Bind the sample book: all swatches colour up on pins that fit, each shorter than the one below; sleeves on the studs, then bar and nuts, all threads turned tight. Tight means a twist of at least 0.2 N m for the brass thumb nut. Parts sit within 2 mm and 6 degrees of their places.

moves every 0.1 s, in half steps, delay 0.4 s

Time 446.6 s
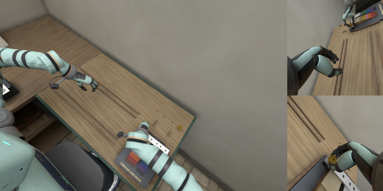C558 R518670298499600500551500586022t512522604i521557606m505556605e558615224 L448645342500600500401500488025t513479604i520442605m505442605e352612349

R502496499501396502500m500501500
R503496501503396501500
R501496502501394502500
R497496499501390502500m501498500
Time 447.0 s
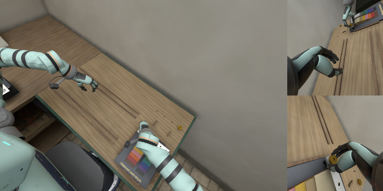C558 R517670298501600498496502600028t513519604i521561606m505560605e559614215 L448645342500600500401500488025t513479604i520442605m505442605e352612349

R492496497501388502500i499499500
R493496494500390500500t500502500i499498499m503498500
R497496497500390500500t500504500m501495500
R500498500500396500500i500499500
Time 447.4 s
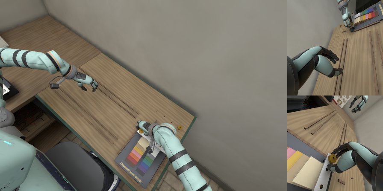C558 R519670299501600499426502567030t513519604i521562606m503562605e559614217 L448645342500600500401500488025t513479604i520442605m505442605e352612349

R501498502499434498500t500504500i500501500m500495500
Ri500499500m500499499
Rt500508498i499495499m500496498
Rt500508498
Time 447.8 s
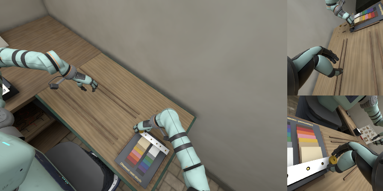C558 R518670298500600501400500490027t513520604i520561605m505559605e555619233 L448645342500600500401500488025t513479604i520442605m505442605e352612348

Rt501505499i500497500m500497499
Rt501507498i500497500m500495499
R500498496500524500500t502510497i500496499m500493498
R500498496500570500500t502511497i499495499
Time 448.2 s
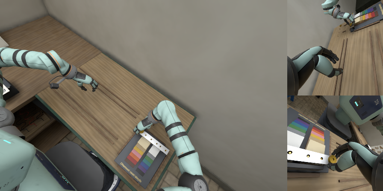C558 R518670299500600500407500462022t513523604i520560605m505557605e553619240 L448645342500600500401500488025t513479604i520442605m505442605e352612349

R501498493500600500500t502512497m499493498e524494421
R501498493500610500500t502514496i499495499m499492498
R500498496500612500500t503515495i499494498m499491497
R500498496502612499500t503516495i499493498
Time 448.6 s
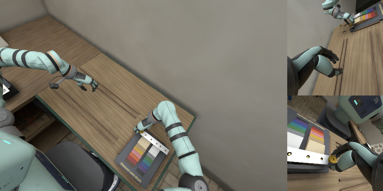C558 R518670299500600500405500469020t512524604i520557605m506556605e554619238 L448645342500600500401500488025t513479604i520442605m505442605e352612349

R500498496502610499500
R499498496503606501500i499492498
R496498495503602501500
R496498495501602502500
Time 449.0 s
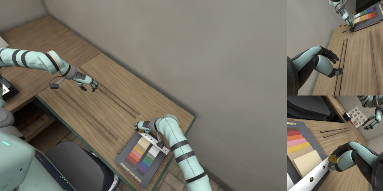C558 R518670299501600499412501547019t513525604i520557605m505556605e558616221 L448645342500600500401500488025t513479604i520442605m505442605e352612348

R497498497502608499500t501510497i500495499m501494498
R497498499502610499500t500502500i500499500m500498500
R498496501502596499500t500499500i500501500m500501500
R498496501501554497500t500499500i499502500m499501500
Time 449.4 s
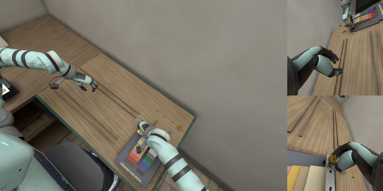C558 R518670298501600499472502596018t514526604i520558605m504555605e559611213 L448645342500600500401500488025t513479604i520442605m505442605e352612349

R500496500501504497500t501499500i500503500m500502500
R499498498500448500500t501499500i500503500m500503500
R499498498500408500500t501499500m500503500
R501498497502396499500t501499499i500499500
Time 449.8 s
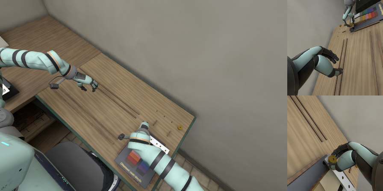C558 R517670298499600499548501588021t513524604i520558605m505556605e558614224 L448645342500600500401500488025t513479604i520442605m505442605e352612349

R503496497503396501500t500497500m500502500
R502496499501398502500t499497500i500499500
R501496502501398502500m501501500
R501496502501396502500t499498500
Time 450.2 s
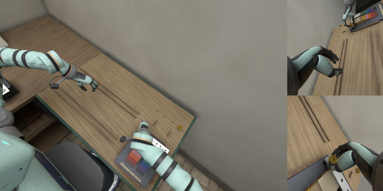C558 R517670298500600498519502598025t514522604i520561605m504559605e559613218 L448645342500600500401500488025t513479604i520442605m505442605e352612349

R497496499501392502500
R497496499501390502500
R497498499501388502500t500501501m500498500
R497498499500388500500t500504501i500496501m500495500
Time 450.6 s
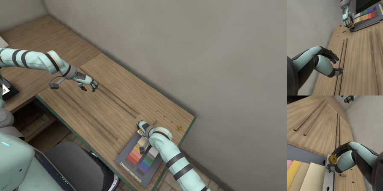C558 R518670298501600499445502583029t513519604i520560605m504562606e559611214 L448645342500600500401500488025t513479604i520442605m505442605e352612349

R498496501499390498500t500505500m500495500
R500496500499426498500t500505500i500496500m500495500
R499498498499470498500t500503499i500499499m500499499
Rt500508498i500496499m500497499
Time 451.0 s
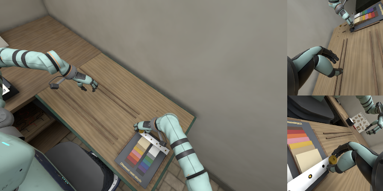C558 R518670298500600500401500516030t513518604i520560605m505561605e557617227 L448645342500600500401500488025t513479604i520442605m505442605e352612349

Rt501514495i499494498m500494497
Rt501517494i499492498m500493497
Rt502518494i499492498m500492497
R500496496499518498500
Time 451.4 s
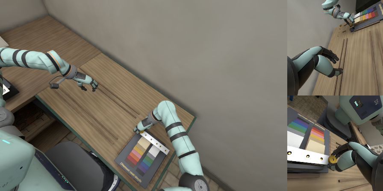C558 R517670299499600500407499462022t513522605i520557605m505556606e553618240 L448645342500600500401500488025t513479604i520442605m505442605e352612349

R500496496499562498500e518496454
R500498496500596500500t503517495i499492498
R500498496502610499500
R500498496502612499500
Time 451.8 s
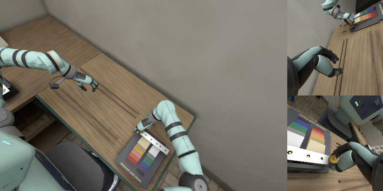C558 R518670299500600500408500462018t512525604i520556605m505555605e553618240 L448645342500600500401500488025t513479604i520442605m505442605e352612348

R500498496502612499500e512466428
R500498496503610501500
R499498496503604501500
R499498496501600502500
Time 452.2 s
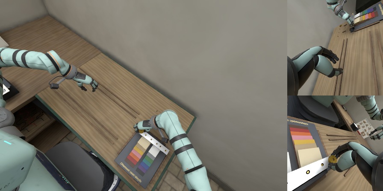C558 R518670299501600499403501523018t512525604i520556605m506555605e557617226 L448645342500600500401500488025t513479604i520442605m505442605e352612348

R499498496501598502500
R499498498502600499500t503513496i499493498m499494498
R497498499502606499500t501505498i499497499m500497499
R498496501502608499500t499500500i500501500m500501500
